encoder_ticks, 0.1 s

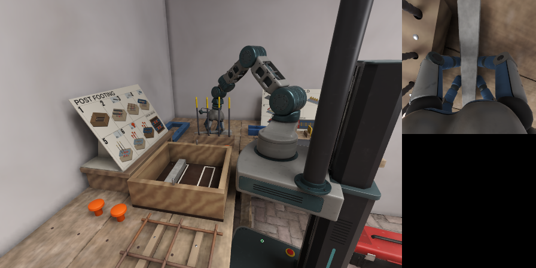R joints 92 -68 41 96 -9 38 79, 470 -308 37, 11 8 -99, -14 -99 -10, 46, tips 0 -33 156, 33 0 157, 0 33 157, -33 0 157. Torso joints 596. Base. Camera 3 673 470, 46 -81 -37, -87 -48 -3
3095,1278,2513,3145,1948,2484,2951,46,0,-33,156,33,0,157,0,33,157,-33,0,157,596,0,0,2048

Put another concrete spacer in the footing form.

3097,1276,2437,3148,1943,2550,2963,31,0,-11,146,-2,0,138,0,-2,139,1,0,138,596,0,0,2048
